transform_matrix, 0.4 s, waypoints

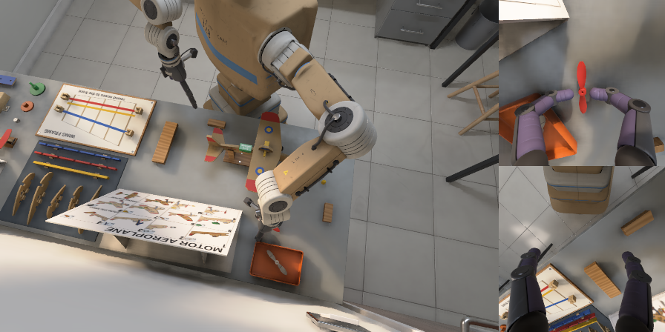R 283 27 102, 0 0 -100, 0 100 0, 126, tips 0 -74 146, 0 74 147. L 320 552 2, 0 0 -100, -94 -34 0, 22, tips 0 19 130, 0 -19 131. Base. Camera 444 617 880, -21 -28 -94, -80 60 0
right matrix: -1.000 0.001 -0.002 0.283 0.001 1.000 -0.002 0.027 0.002 -0.002 -1.000 0.102; gripper: 0.126; thumb: 0.000 -0.074 0.146; index: 0.000 0.074 0.147
left matrix: 0.337 -0.942 0.001 0.320 -0.942 -0.337 0.002 0.552 -0.002 -0.001 -1.000 0.002; gripper: 0.022; thumb: 0.000 0.019 0.130; index: 0.000 -0.019 0.131
base: 0.000 0.000 0.000

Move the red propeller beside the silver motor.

right matrix: -1.000 0.001 -0.002 0.283 0.001 1.000 -0.003 0.027 0.002 -0.003 -1.000 0.102
left matrix: 0.335 -0.942 0.003 0.320 -0.942 -0.335 0.002 0.551 -0.001 -0.003 -1.000 0.003; gripper: 0.008; thumb: 0.000 0.013 0.130; index: 0.000 -0.011 0.131
